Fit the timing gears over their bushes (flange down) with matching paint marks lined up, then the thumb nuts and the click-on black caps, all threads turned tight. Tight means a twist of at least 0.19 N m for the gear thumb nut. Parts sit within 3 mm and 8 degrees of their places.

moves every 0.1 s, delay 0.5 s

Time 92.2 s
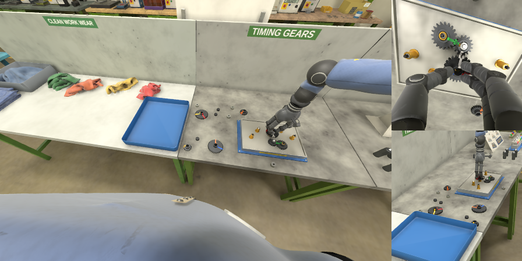C554 R614656364499600501400499498015t500481675i515518677m485519677e675529282

R499502500
hold
hold
hold
R499499499t500514495i500488496m500487496
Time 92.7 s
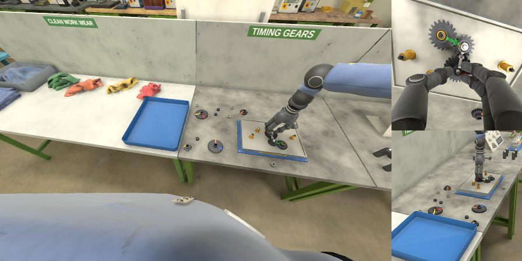C554 R614660364499600501400499498015t500481675i515518677m485519677e674531283

R499498499t500499500i500499500m500499500e499498501
Rt500499500i500501500m500501500
Rt500498500i500503500m500503500
Rt500498499i500504499m500504499
Rt500493500i500508500m500507500
Rt500493500i500508500m500507500
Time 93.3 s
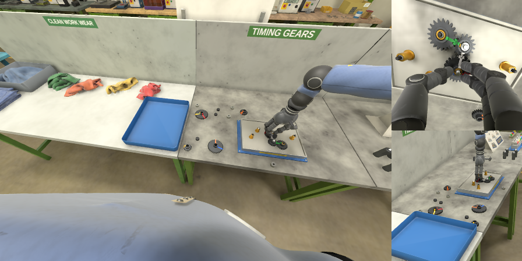C554 R614661364499600501400499498016t500481675i515518677m485520677e675532283

Rt500495501i500505501m500504501
hold
hold
R498494499t500499500
R496485499t500498500i500501500
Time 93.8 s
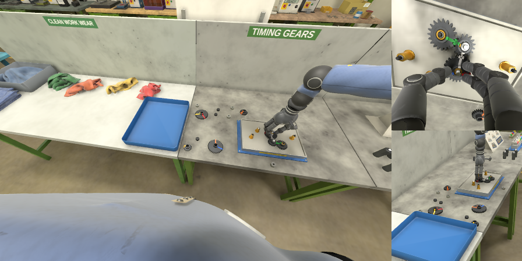C554 R614661364499600501400499498026t500476676i515523677m485525677e674531284

R486477497500498500500t500499500
R470474495500495500500
R455479493500490500500e487487517
R444491491500483499500
R439499490500478499500
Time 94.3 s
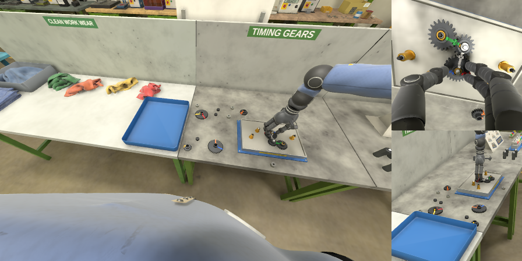C554 R614659363499600501400499498036t500471676i515528678m485529678e674530283

R439501489499477500500
R439501489499477501500e474500534
R439502489500477501500e470498535
R439502489500477500500e468499536
R438501489500477500500e464501537
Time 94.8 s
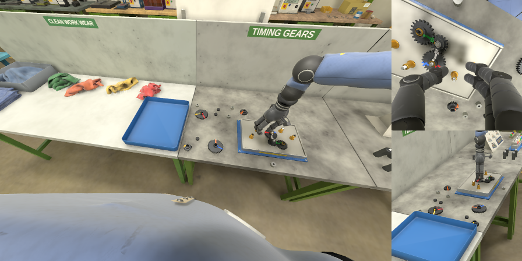C554 R593650360500600502403500477037t500470676i515529678m485529678e669524291

R438501490500476500500e460501537
R439502490500476500500e457502536
R444509490500480501500e460509532
R453520491500485501500e465517528
R467526494500490501500
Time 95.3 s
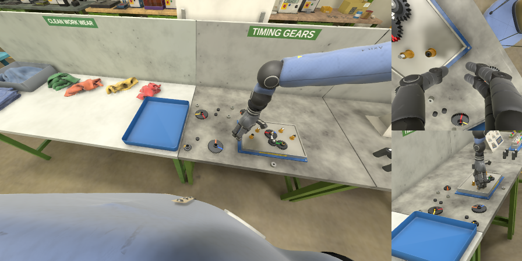C554 R560652354500600501422501438037t500470676i515529678m485529678e652522311

R484523497500495500500
R495516498
R498508499
R499503499
hold
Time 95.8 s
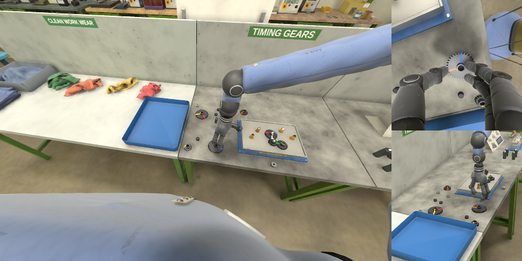C554 R531659349500600501450501413037t500470676i515529678m485529678e628525331

hold
hold
R499499500
hold
hold
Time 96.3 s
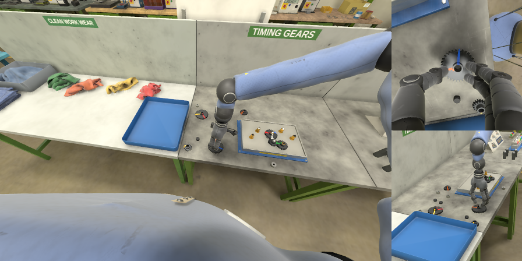C554 R528665348500600501452501412037t500470676i515529678m485529678e624532335

hold
hold
R499500499
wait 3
R499503499
R499507499
R499507499
R499506500t500504500i500496500m500495500
R499504499t500505500i500495500
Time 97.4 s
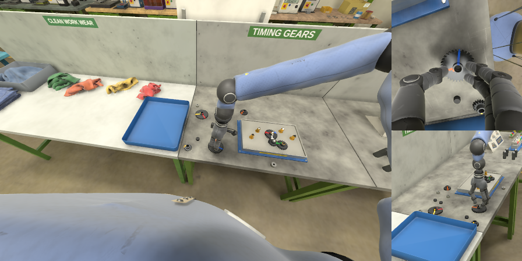C554 R528666348500600501452501412037t500470676i515529678m485529678e624532335

R499502499t500505500i500495500m500494500
Rt500505500i500495500m500494500
R499500499t500505500i500495500m500494500
R499501499t500505500i500495500m500494500
Rt500501500i500495500m500500499
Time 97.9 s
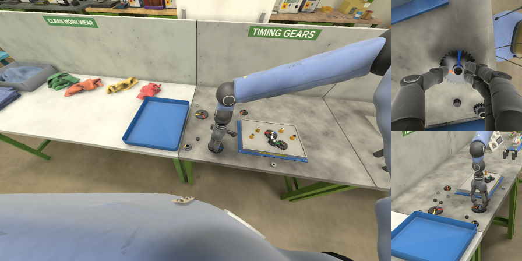C554 R528669348500600501452501412033t500472676i515527678m485526678e624535335

R499501500500500500500t500499500i500495500
Rt500506498i500496498m500494498
Rt500519493i500488495m500484495
Rt500529486i500479491m500477491
Rt500530485i500477490m500475490
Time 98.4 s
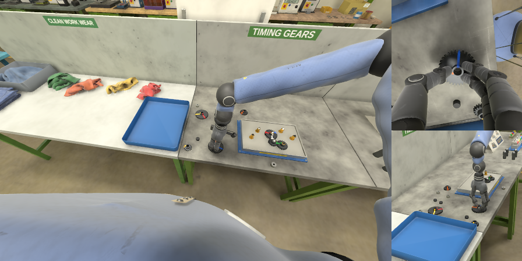C554 R528670348500600501452501412020t500478677i515520678m485520679e624536335

R499499499
R499497499
R499491499
R499483499e502486497
R502471500500502500500
R507460502500505500500
R522460504500514500500
